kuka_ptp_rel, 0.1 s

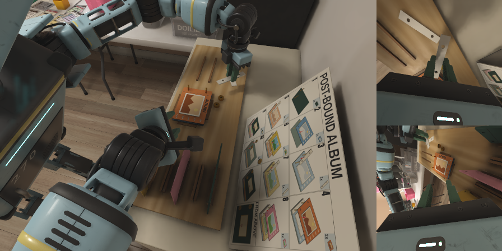R joints 139 24 -98 104 -62 33 50, 472 105 1021, 3 80 -59, 40 -56 -73, 34. L joints 136 51 -107 70 -80 89 -125, 600 433 907, -1 0 -100, 62 -79 -1, 19. Torso joints 339. Camera 589 -180 1436, -15 56 -81, 98 21 -4

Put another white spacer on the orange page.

R: PTP_REL {A1 0.01, A2 3.30, A3 0.23, A4 3.25, A5 -1.88, A6 -1.10, A7 -2.12}
R: GRIP(32.2)
L: PTP_REL {A1 0.48, A2 2.36, A3 0.21, A4 3.42, A5 -0.60, A6 0.27, A7 -3.03}
L: GRIP(0.0)
